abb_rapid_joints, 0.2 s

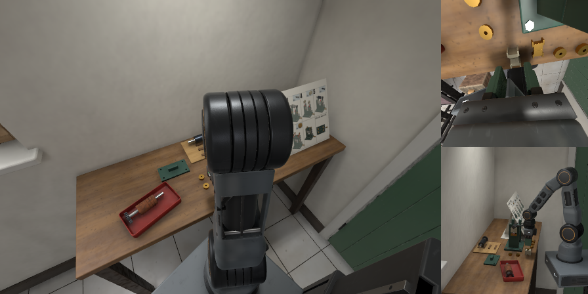R joints 40 3 142 -1 35 -21, 270 -176 843, 0 0 -100, -31 -95 0, 35. Torso joints 414. Base. Head -45 46. Camera -4 110 1443, 49 -49 -72, -71 -70 0
MoveAbsJ [39.7,3.5,142.1,-0.6,34.5,-20.9], vmax, fine, tool0;
g_MoveTo 34.9;
Set_torso [413.7];
Set_base [0.0,0.0,0.0];
Set_head [-45.2,45.9];

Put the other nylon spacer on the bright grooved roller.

MoveAbsJ [39.8,8.1,142.7,-0.7,29.3,-20.8], vmax, fine, tool0;
